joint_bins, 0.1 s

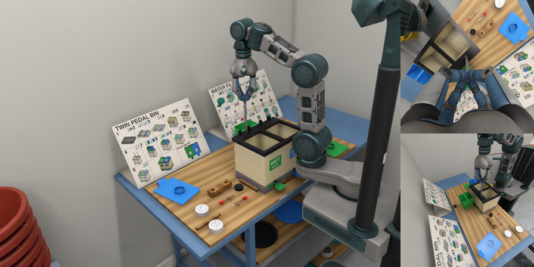R joints -22 10 -3 75 0 107 11, 496 120 388, 0 0 -100, 100 1 0, 4, tips 0 -11 157, 12 0 157, 0 12 157, -11 0 157. Torso joints 575. Base. Camera -431 1003 926, 72 -50 -48, -61 -79 -10

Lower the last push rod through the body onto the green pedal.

128 129 124 138 128 121 127 0 128 128 128 128 128 128 128 128 128 128 128 128 128 128 128 128
